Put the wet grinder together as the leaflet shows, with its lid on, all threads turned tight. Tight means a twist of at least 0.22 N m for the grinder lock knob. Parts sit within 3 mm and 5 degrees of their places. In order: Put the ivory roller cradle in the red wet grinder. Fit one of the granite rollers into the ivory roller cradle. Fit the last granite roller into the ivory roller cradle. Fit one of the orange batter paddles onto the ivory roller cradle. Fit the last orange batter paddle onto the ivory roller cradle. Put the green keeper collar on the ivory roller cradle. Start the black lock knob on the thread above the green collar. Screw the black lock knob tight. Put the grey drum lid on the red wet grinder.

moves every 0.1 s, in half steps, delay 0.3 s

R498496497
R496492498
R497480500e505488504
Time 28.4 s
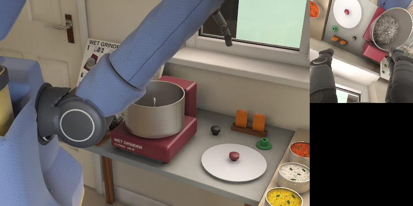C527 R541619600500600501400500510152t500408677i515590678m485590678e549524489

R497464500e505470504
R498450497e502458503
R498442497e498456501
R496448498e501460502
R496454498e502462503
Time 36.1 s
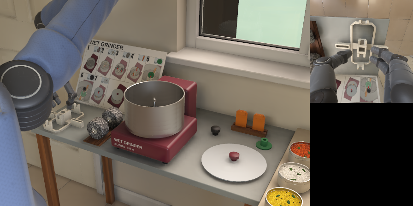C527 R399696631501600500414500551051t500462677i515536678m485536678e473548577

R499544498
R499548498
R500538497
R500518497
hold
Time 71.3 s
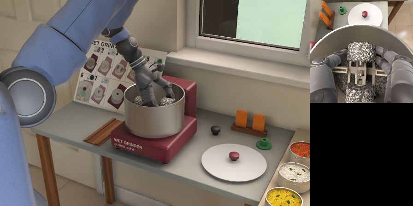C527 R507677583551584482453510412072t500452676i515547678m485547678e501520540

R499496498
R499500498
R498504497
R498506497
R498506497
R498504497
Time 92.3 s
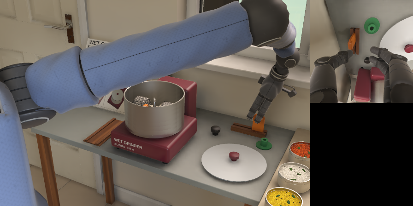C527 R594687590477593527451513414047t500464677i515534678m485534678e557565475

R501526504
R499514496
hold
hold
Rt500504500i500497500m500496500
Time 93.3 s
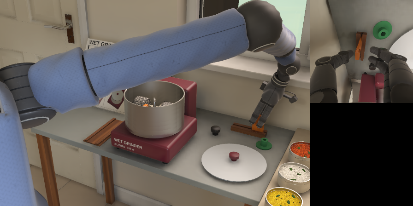C527 R598696597476593527452513413042t500467677i515532678m485531678e557571485

Rt500505500i500496500m500495500
Rt500505500i500496500m500495500
Rt500505500i500496500m500495500
Rt500505500i500496500m500495500
Rt500505500i500496500m500495500
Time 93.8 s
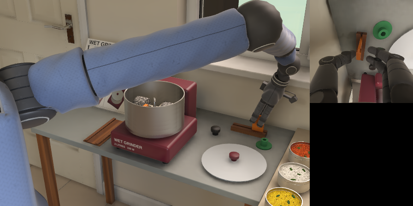C527 R598696597476593527452513413028t500475677i515526678m485525678e557571485

Rt500505500i500496500m500495500
Rt500505500i500496501m500495500
Rt500505500i500496501m500495500
Rt500499500i500496500m500500499
Ri500494500
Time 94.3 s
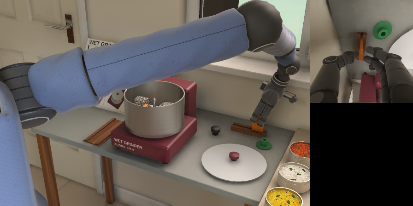C527 R598696597476593527452513413014t500482677i515521678m485517678e557571485

Rt500505498i500497499m500497499
Rt500512496i500495498m500492498
Rt500518493i500492496m500488497
Rt500517492i500489495m500487495
Rt500516493
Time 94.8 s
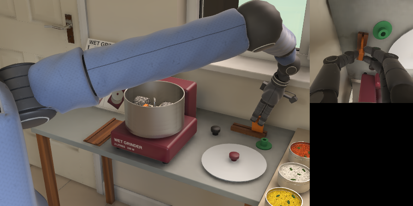C527 R598696597476593527452513413011t500482677i515516679m485516677e557571485

Rm500487495
hold
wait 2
R494472492500504500500
R486448480500508500500
R470434458498520501500e505478435
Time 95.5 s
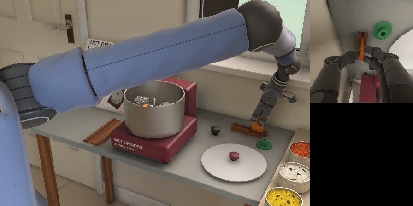C527 R598696597476593527452513413007t500486676i515516678m485515678e557571485

R451436439498530501500
R441436434500536503500
R434434442498538504500
R429434455496536505500
R421432465496536505500e495492432
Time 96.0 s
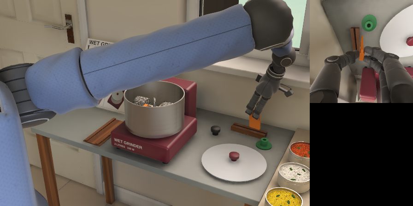C527 R590683587481594530437512423007t500486676i515516678m485515678e558565469

R415432475498538504500i500489496m500486495e495496445
R415434485498536504500e495496462
R412436497498536504500e496496481
R410436505498536504500e498496497
R407438515498536504500e501498512
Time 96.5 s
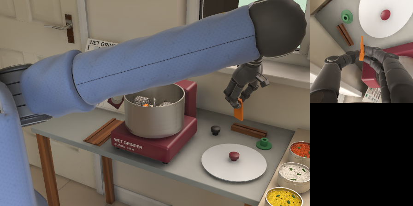C527 R570665577490594534414509450007t500486676i515516678m485515678e556559443

R409442521498536504500
R407446528499536506500
R408450534499536506500
R409452538498538504500
R408456544498538504500
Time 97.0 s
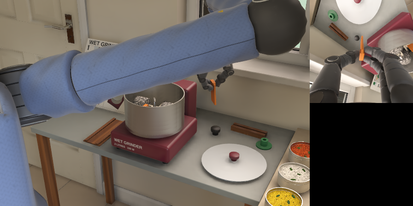C527 R547649580500594535402506482007t500486676i515516678m485515678e555557441

R407462549501538504500t500515494m500485494
R408468551501536504500
R411480554500536503500e499518616
R413496557501536502500
R428530551501534502500
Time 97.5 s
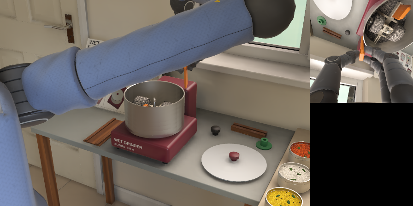C527 R523638591508594533402502517007t500485677i515516678m485515678e555555459

R448560534501530502500
R473580517501518502500e489496543
R491584501e480448507
R500570493e480442497
R500556493e483456500
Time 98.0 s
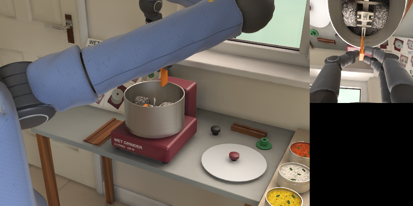C527 R505646604516594530411500546007t500485677i515516678m485515678e553562490

R500532497e492474499
R502508496501500502500
hold
R499496496
hold
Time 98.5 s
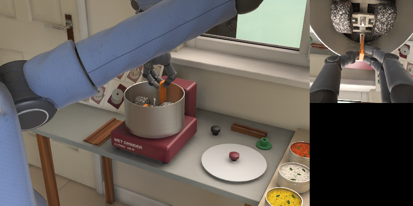C527 R504662604516594530412500547007t500485677i515516678m485515678e549551493

hold
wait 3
R500498497
R500502497503498500500t500515494i500490497m500484493
R499506498504496499500
R498508497
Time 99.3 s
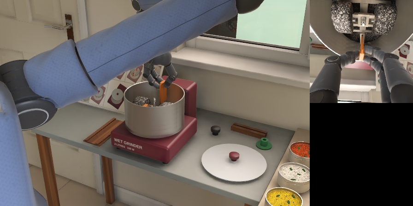C527 R505661604516594530412500547007t500485677i515516678m485515678e549550492

R498508497502496499500
R499508498503494500500
R500508497
R499508496503498500500
R498508497
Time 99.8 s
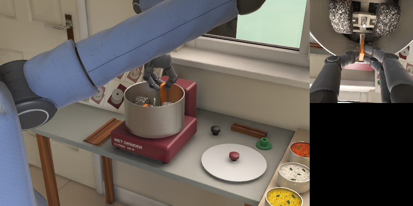C527 R505664604515593533410499544007t500485677i515516678m485514678e549551491

R499506498
R499508498
R499508498
R498508497
R498508497
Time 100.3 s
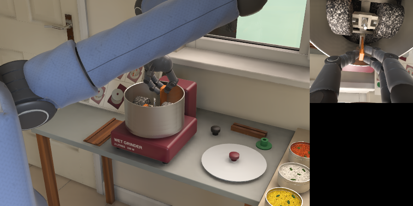C527 R505667604514593534410498543007t500485677i515516678m485514678e550551490

R499508498
R500506497
R499504496
R499496498
hold
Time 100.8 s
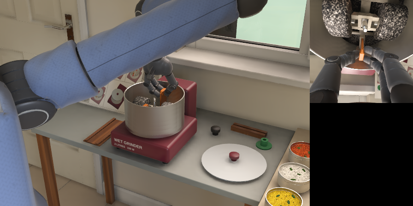C527 R505670604514593534410498543007t500485677i515516678m485514678e550553491

R499496498
hold
hold
hold
hold
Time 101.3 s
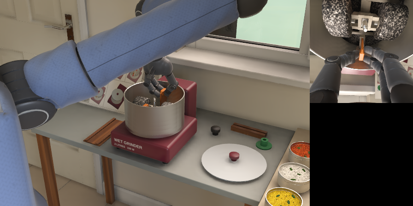C527 R505670604514593534410498543007t500485677i515516678m485514678e550553491

R502498496500506500500
R505498494500510500500
R505496494500512500500
R504496492499514498500
R504498492499514498500
R505498494502512499500
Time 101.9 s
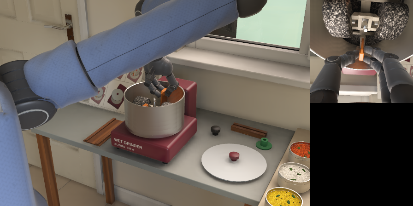C527 R506670604516593533412498547007t500485677i515516678m485514678e550553492

R502498496502508499500
hold
hold
hold
R499496498500498500500
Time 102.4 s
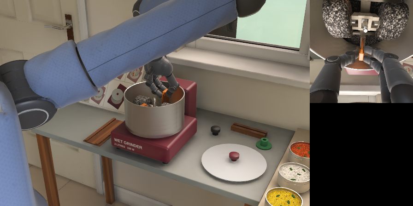C527 R507670603519593532417498555007t500485677i515515678m485514678e549553493

R496496501500492500500
R494498502500488500500
R493498500500488500500
R493496500500490500500
R493496500500490500500
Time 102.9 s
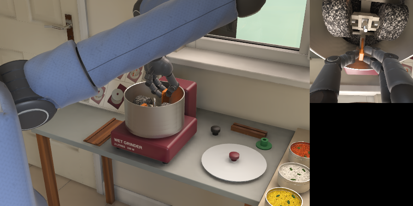C527 R506670603518593532414499552007t500485677i515516678m485514678e549553493

hold
hold
hold
hold
hold
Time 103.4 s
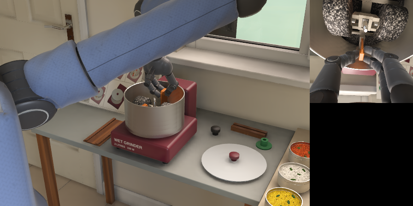C527 R505670604516593533411499545007t500485677i515516678m485514678e550553492

R497498500501496502500
R497498500501494502500
R496498498
hold
R500496497500504500500
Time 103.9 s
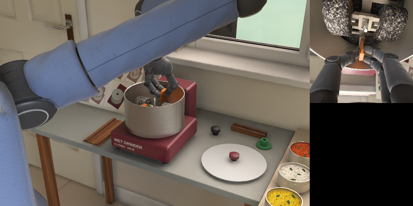C527 R505670604515593534410498543007t500485677i515516678m485514678e550553492

R502496496500508500500
hold
R500498497t500514494m500484492
hold
hold
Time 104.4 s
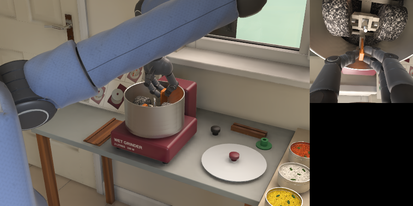C527 R505670604515593533411498546007t500485677i515516678m485514678e550553492

Rt500511496i500493497m500488495
Rt500504499i500498499m500496499
Rt500499500i500501500m500501500
Rt500498500i500502500m500502500
Rt500497500i500503500m500503500
Rt500496500i500504500m500504500
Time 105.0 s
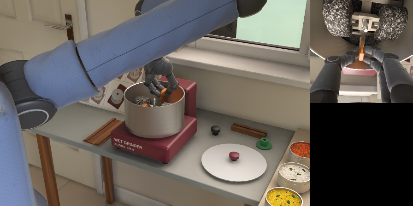C527 R506670604515593533411498546008t500485677i515516678m485515678e550553492

Rt500494499i500504500m500505500
Rt500496499i500502500m500503500
hold
hold
hold
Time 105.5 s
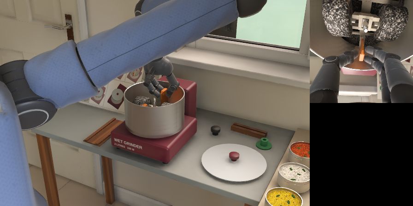C527 R506670604515593533411498546018t500479677i515521679m485519678e550553492

hold
hold
R499470498500498500500
R505442497500494500500t500496500i500504499m500505500
R527426490496486501500t500492500i500508499m500509500
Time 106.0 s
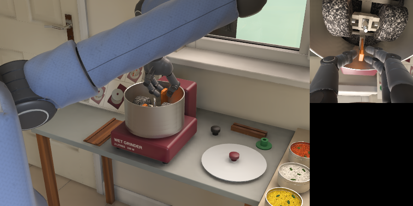C527 R505670604515593533411498546021t500477676i515521679m485521678e550553492

R551426486492476503500
R576446480491472504500i500505500
R596472476491470504500
R605496474490470503500
R602508474491470501500
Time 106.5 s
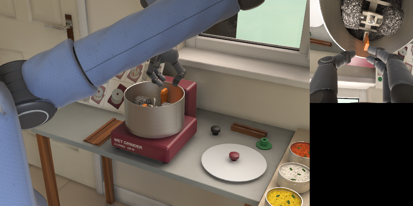C527 R511657602511594532407499536034t500471677i515528678m485528678e549545482

R600518475490470500500
R599522473492472499500
R597528474492472499500
R596532476492470499500
R593536475490470497500
